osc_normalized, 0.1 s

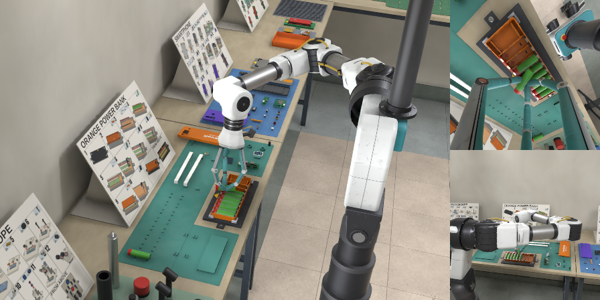R 424 -184 54, 1 17 -99, -40 90 15, 10, tips 0 -14 197, 3 9 196, -4 9 195. Base. Camera 65 1356 1227, 20 -81 -55, -96 -27 6

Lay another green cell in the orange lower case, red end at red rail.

[-0.031, -0.048, -0.011, 0.008, 0.027, -0.124, 0.36, 0.000, 0.000, 0.000, 0.000, 0.000, 0.000, 0.000, 0.000, 0.000, 0.000, 0.000, 0.000]
